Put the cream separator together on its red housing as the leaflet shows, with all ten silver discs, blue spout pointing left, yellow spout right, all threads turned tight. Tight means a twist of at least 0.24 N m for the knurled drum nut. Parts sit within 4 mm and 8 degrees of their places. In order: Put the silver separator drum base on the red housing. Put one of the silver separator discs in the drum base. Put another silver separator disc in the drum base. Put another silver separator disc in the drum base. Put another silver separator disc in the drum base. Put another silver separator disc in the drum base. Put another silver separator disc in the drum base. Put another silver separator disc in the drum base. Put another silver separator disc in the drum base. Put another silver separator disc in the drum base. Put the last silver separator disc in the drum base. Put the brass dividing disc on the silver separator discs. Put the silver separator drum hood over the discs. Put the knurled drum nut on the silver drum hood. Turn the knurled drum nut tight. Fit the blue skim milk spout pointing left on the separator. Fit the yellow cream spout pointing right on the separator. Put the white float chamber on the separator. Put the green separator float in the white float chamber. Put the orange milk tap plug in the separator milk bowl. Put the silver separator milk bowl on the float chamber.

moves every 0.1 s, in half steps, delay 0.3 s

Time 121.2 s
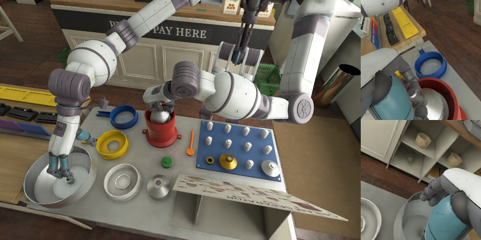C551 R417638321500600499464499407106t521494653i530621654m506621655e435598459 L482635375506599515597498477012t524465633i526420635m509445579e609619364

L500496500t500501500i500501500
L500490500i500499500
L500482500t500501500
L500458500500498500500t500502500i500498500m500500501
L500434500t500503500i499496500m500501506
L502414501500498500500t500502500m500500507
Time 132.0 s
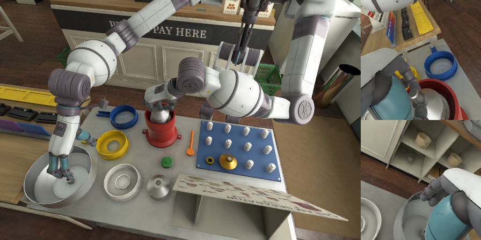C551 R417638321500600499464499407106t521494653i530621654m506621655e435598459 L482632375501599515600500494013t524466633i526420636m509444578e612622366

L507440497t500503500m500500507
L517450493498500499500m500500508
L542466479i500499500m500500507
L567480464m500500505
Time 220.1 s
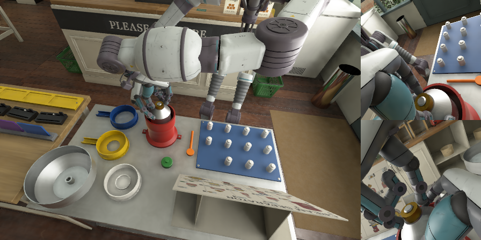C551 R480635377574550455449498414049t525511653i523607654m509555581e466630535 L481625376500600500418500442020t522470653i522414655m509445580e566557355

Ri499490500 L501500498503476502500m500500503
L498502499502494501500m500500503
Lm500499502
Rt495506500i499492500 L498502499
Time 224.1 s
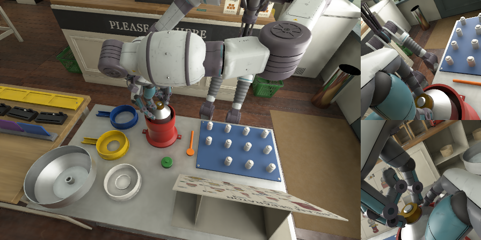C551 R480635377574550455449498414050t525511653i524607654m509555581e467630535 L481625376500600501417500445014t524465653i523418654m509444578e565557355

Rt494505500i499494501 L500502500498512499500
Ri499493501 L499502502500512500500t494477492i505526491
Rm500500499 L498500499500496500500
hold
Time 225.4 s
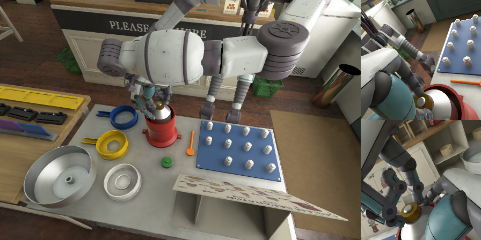C551 R479634377574550456449499414051t525510654i523608655m509555582e466630536 L481624376500600501415501448017t523467653i523416655m509444578e564557356

R461470524t498494500i499504500m500499506 L507462493502488501500t500504500i500497500m500500502
R470478518t497495500i499503500m500500507 L518478481503478502500t499506500i499494500m500501507e533490477
R481486509i499501500m500500506 L533500467505464503500m500500507e557504465
Rm500500504 L548518453507448505500t499503500i499497500m500500507e589502451
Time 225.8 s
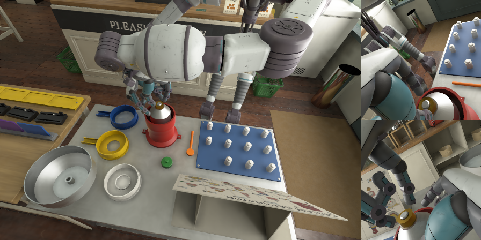C551 R473629381574550456449499414056t524506654i523611655m509555586e462625539 L482618375500600501417500445019t523469653i524415655m509444579e565554354

R498500499t499500500 L559532444507434507500i499499500m500500507e615506442
Rm500500501 L569540438506430509500t499501500m500501506e634520443
R502500501m500500501 L572548436506432509500e646544454
L575550436505432511500m500500502e650556465
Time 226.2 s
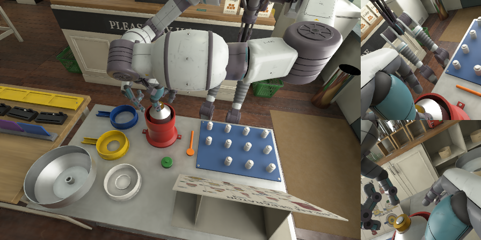C551 R471627382574550456450499414059t522503654i522612655m509554592e461623540 L490620366496600503441500419026t522474653i522410655m509445589e582554345

L574550435505432511500e654552477
L575550436502434511500e653542486
L575550436502434511500e648534495
L574552437499432512500e647530504
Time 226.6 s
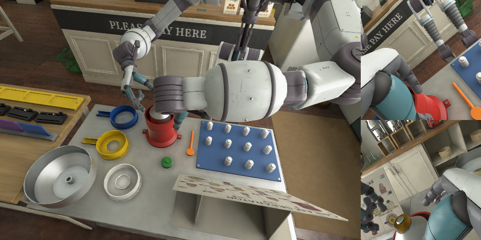C551 R471627382574550456449499414059t522504654i522612655m509554593e461623540 L505630352488599501488499401026t522474653i522410655m509446592e613563336

L571550438497432510500e643524513
L571552442496430512500e635520520
L566554446495430511500e625516525
L557556455494438508500e600514525
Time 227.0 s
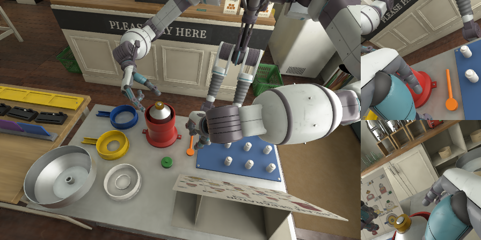C551 R471627382574550456450499414059t522504654i522612655m509554593e461623540 L520640338483598493537499407026t522474653i522410655m509446593e643569336

L540558467495452507500e569514520
L521550481497470505500
L506542495498486503500
L501524498
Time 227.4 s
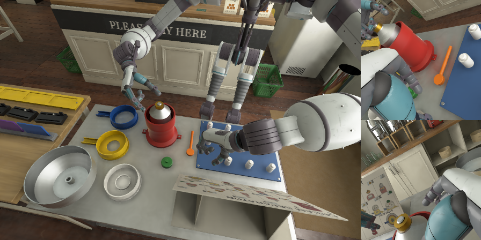C551 R471627382574550456450499414059t522504654i522612655m509554593e461623540 L532653327483597481575500434026t522474653i522410655m509446593e663572340

hold
hold
hold
hold
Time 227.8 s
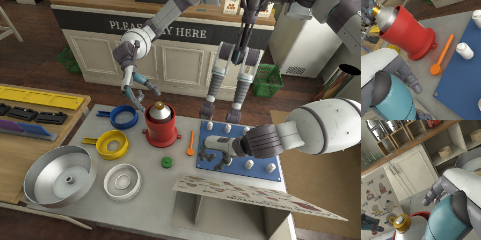C551 R471627382574550456450499414059t522504654i522612655m509554593e461623540 L532657327483596480578500437026t522474653i522410655m509446593e665574342

hold
L499500502
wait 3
Rt499497500i500505499m500500503
Rt499484498i502519494m499507517
Rt497469491i505535485m497541543
Rt500463483i507534482m497584539
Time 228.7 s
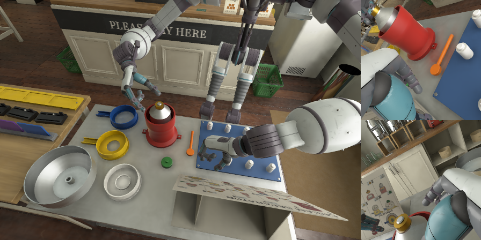C551 R471627382574550456450499414059t522503654i522612655m509554593e461623540 L532657327483596480578500437026t522474653i522410655m509446593e665574342

Rt503470481i506527482m499592515
Rt498484486m500561494
Rt500494493
Rt500497496m500508497
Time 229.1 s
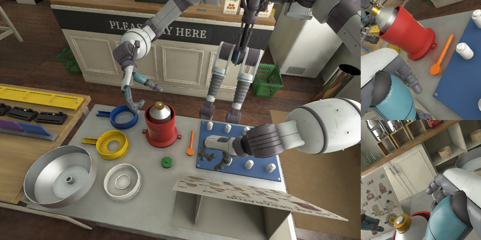C551 R471627382574550456450499414119t521467642i528649638m505617642e461623540 L532657327483596480578500437026t522474653i522410655m509446593e665574342

hold
Rm500502499
hold
Lt499504501i499494501
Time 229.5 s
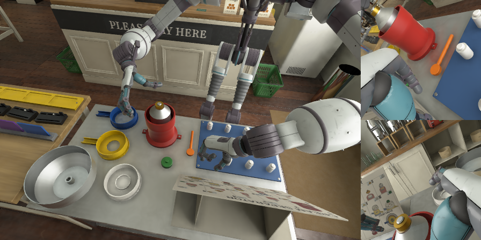C551 R471627382574550456450499414119t521455630i530659630m505660632e461623540 L532657327483596480578500437026t522474653i522410655m509446593e665574342

Lt499516503i499485502
Lt500527501i500471500
Lt501529499i501472498
Lt501523497i501480497
Lt500514497i500490497
hold
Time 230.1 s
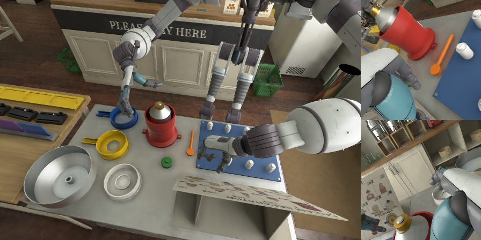C551 R471627382574550456450499414119t521455630i530659630m505660631e461623540 L532657327483596480578500437067t521500655i522381655m509446593e665574342

hold
hold
hold
hold
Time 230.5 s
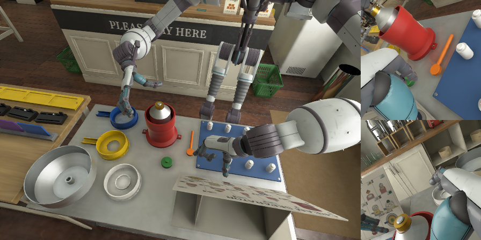C551 R471627382574550456450499414119t521455630i530659630m505660631e461623540 L532657327483596480578500437083t521514652i522376654m509446593e665574342

R485510507506500509500t500502501i500499501m500499501 Lt500498500i500502500
R468520514512500521500t500506504i500496505m500495505 Lt500495501i500505500
R449532520518500533500t500508508i500492508m500492508 Lt500493501i500507499
R437542526523500541500t500510509i500490509m500490509e459448510 Lt500491501i500506498
R433544528525500545500t500511509i500489509m500490509e458448507 Lt500490500
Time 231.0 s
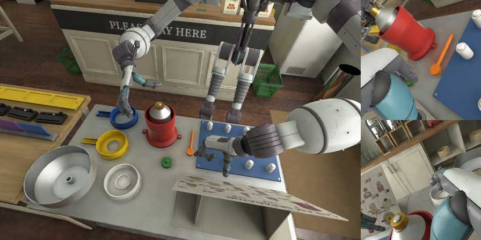C551 R466630384569560459450499414119t521459633i530657634m505657635e458620541 L532657327483596480578500437076t522510652i522383656m509446593e665574342

R431546527525500547500t500504504i500498501m500499500e459448503 Lt500489500i500505499
R431548527525500547500t500496497i500499500m500499500e462452498 L502500501t500490500i500507500
R434548527527498549500t500498498i500498502m500497502e467460494 Lt500490500i500510495
R440550526529498553500t500501500e470468484 Lt500491497i500510490
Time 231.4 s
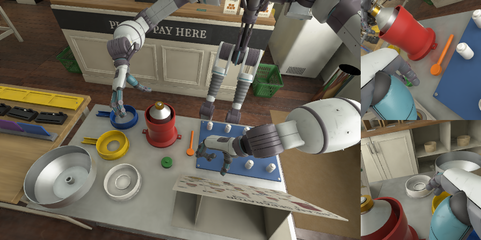C551 R451641391545585473450499413119t521469642i530647641m505649642e450609543 L532657327483596480578500437059t522497653i522390654m509446593e665574342

R444552524531500554500e475478477 Lt501490491i502509486
R454556519526500546500e486494478 Lt502489484i502508487
R466558513519500536500t500501501 Lt502492485i502509491
R483550507510500520500 Lt501493489i502509496
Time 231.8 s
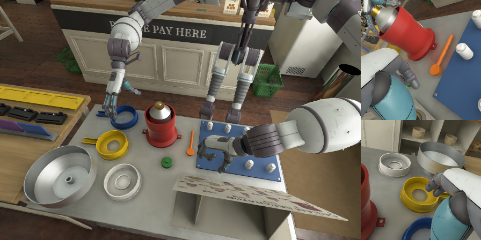C551 R438651397516598490451499413119t522468641i530645644m506645645e443602540 L532657327483596479578500437040t522485649i523404644m509446593e665574342

R496538502t500501500 Lt500493495i500502499
R500522500t500502500 Lt500491498i500503500
Rt500501500i500497501m500499501 Lt500501502
Rt500506503i500494502m500497501 Lt500499501i501509498m500500498
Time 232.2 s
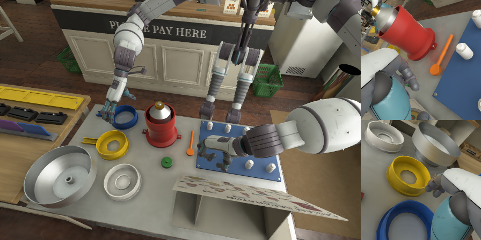C551 R432662399500600500451500413119t522470642i530645644m506645645e444604538 L532657327483596480578500437024t524474633i525414635m509446593e665574342

Rt500501501i500499501m501500500 Lt500499500i500502500m499500500
Ri500503499m500501500 Lt500496498
R500502500 Lt500494497i500503499m500500499
R500514500 Lt500498499i500499500m500500501
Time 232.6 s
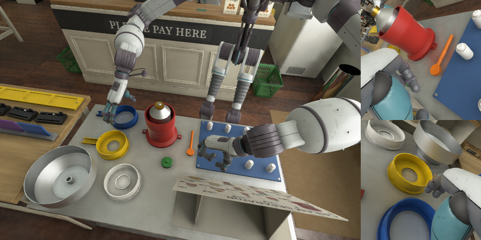C551 R433663399500600500451499413119t522473644i530642645m506644646e444605537 L532657327483596480578500437018t524470634i526418635m508446592e665574342

R502528501 Lt500500501
R502532501e514520500 Lt500501501
R500530500
R500522500
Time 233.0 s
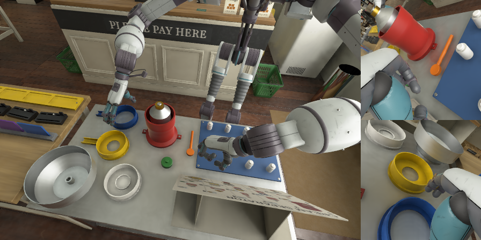C551 R433666399500600500451499413119t522472643i530645644m506645646e445606537 L532657327483596480578500437015t524467633i526418635m508446593e665574342

R500514500
R500508500
hold
hold
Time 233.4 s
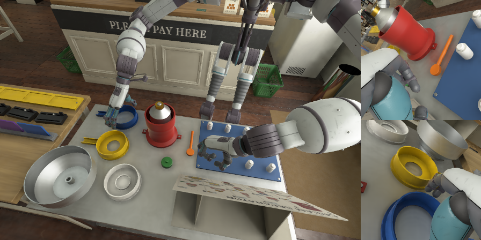C551 R433671399500600500451500413119t522472643i530645644m506645646e447609537 L532657327483596480578500437016t524467633i526417635m508446593e665574342

Rt500501501i500498501m500498501
Rt500504503i500495504m500495504
hold
Rt500504502i500495503m500495503
Ri500493504m500494503
Rt500502501m500494503
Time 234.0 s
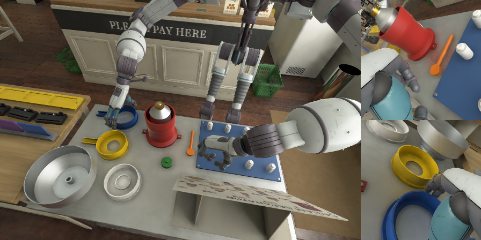C551 R433671399500600500451499413119t521475646i530641647m506641649e447609537 L532657327483596480578500437016t524467633i526417635m508446593e665574342

Rt500501501i500494503m500495503
Rt500503502i500499501m500495503
Rt500503502m500495502
Rt500505503m500495501
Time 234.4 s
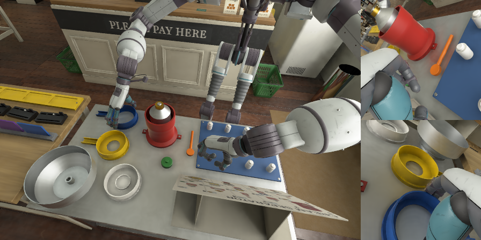C551 R433671399500600499451499413119t521478647i530634651m506634653e447609537 L532657327483596480578500437016t524467633i526417635m508446593e665574342

Rt500499500i500499500m500499500
Rt500507502i500491503m500498500
Rt500516504i500486505m500495501
Rt500522505i500484505m500492501
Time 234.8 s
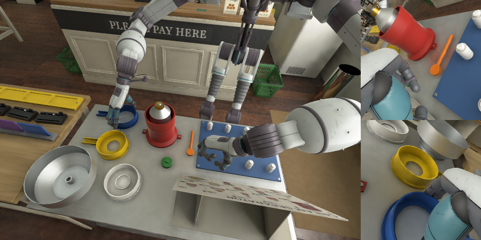C551 R433671399500600499451499413119t521480649i530635651m506630654e447609537 L532657327483596480578500437016t524467633i526417635m508446593e665574342

Rm500492501
Ri499483505
hold
hold
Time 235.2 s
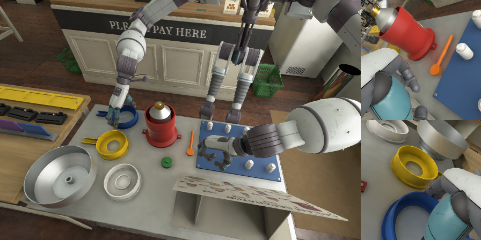C551 R433671399500600499451499413119t521483650i530633652m506630654e447609537 L532657327483596480578500437016t524467633i526417635m508446593e665574342

R500490500
R501474498500506500500
R506452495500520500500e507518490
R515436493502538501500t500517503m501490501e517540476 L500500500
R521432491502556501500e532564452
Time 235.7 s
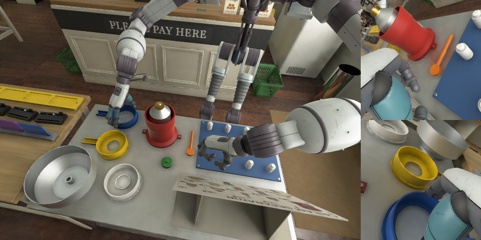C551 R433669399500600499449499414119t522484650i530633652m505631654e446608537 L532657327483596480578500437016t524467633i526417635m508446593e665574342

R525434489502570501500e532572427
R529438486502574501500e488526413
R528438485502570501500t498515502m501488501e446476403
R515446489503554502500e449466417
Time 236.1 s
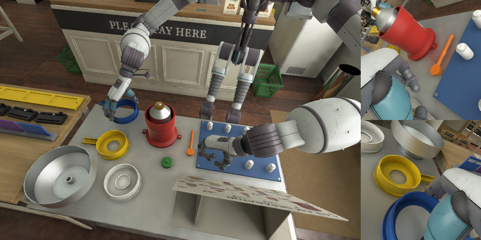C551 R437655398500600499421500439119t523485651i530635652m506632654e452620529 L532657327483596479578500437016t524467633i526417635m508446593e665574342

R511468495504534501500e475484443
R508478499503520500500e488496462
R508482499502516501500t497514502e493500468
R508484496502514501500e495502469
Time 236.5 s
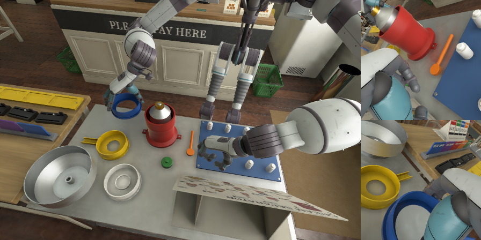C551 R441645395500600499403500476119t523486651i530635651m506632654e444616513 L532657327483596480578500437016t524467633i526417635m508446593e665574342

R506482495501514498500e498500469
R508486496501516498500e499502470
R508484496500516500500t496513502i499481506e498500469
R513482489500514500500e463456466
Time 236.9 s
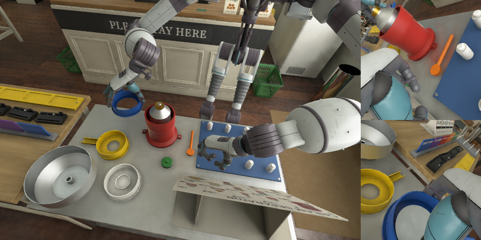C551 R442642395500600499401500486119t523486651i530635651m506632654e443616507 L532657327483596480578500437016t524467633i526417635m508446593e665574342

R510482493500514500500i499479506e426396467
R502480497502516501500t498514502i499481505e420376468
R502484501503516500500e437390468
R504484501502516497500e453406466
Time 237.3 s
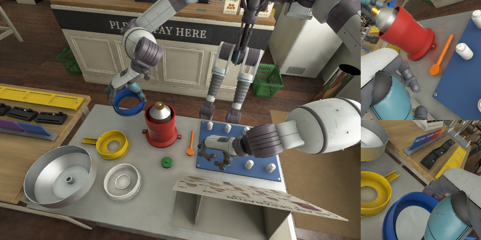C551 R445638393499600499400499499119t520484651i531634652m506631654e435607501 L532657327483596479578500437016t524467633i526417635m508446593e665574342

R506482499500516497500e461412465
R507482497500516497500e468420465
R504482498501516498500e476426465
R505480496501516498500t499513502i498482505m501487502e481432464
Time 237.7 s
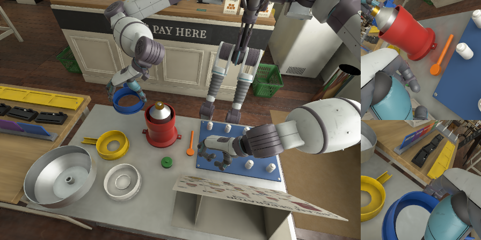C551 R446636393500600499400500510119t521485651i531634652m506632654e424586494 L532657327483596480578500437016t524467633i526417635m508446593e665574342

R505482496501516498500e486438465
R507484497501516498500e488442465
R507482497501516498500e490444466
R508478496501520498500e493442461
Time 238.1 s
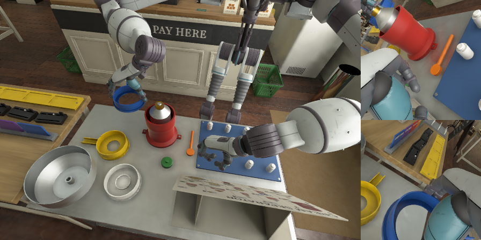C551 R447632393500600499403500523119t521485651i530634652m506632654e420572486 L532657327483596480578500437016t524467633i526417635m508446593e665574342

R511474495501524498500e497440456
R512470494500526500500e498436454
R512474494503526500500e500442456
R510472493503526500500e502448460
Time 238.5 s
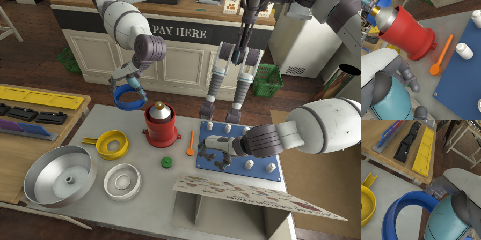C551 R449628392501600499407501536119t521485651i530634652m506632654e418559479 L532657327483596479578500437016t524467633i526417635m508446593e665574342

R512470494501528498500e505450462
R520464490501540498500e509440450
R529452486502556501500t499512502i498481506m501486502e515430434
R537448480502568501500e520424431
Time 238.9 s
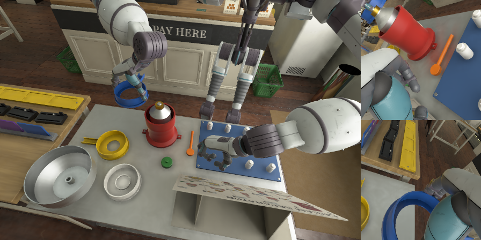C551 R451622391501600499416501555119t521485651i530634652m506632654e418547471 L532657327483596480578500437016t524467633i526417635m508446593e665574342

R543454477503572500500e525414434
R550464474502574497500e531412436
R559474473501572498500e535416437
R563490471501572498500m501489501e532450442
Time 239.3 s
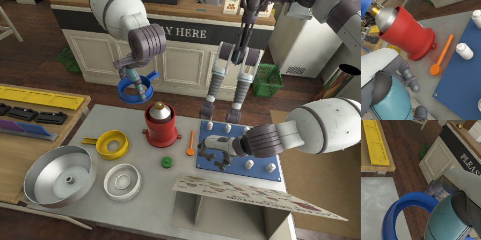C551 R459613387500600499450501587119t522484651i530635652m506631655e422531457 L532657327483596480578500437016t524467633i526417635m508446593e665574342

R568502467501576498500e523484455
R565512468501576496500e513510468
R556520473501570496500e502524487
R542530483500558497500e493540500
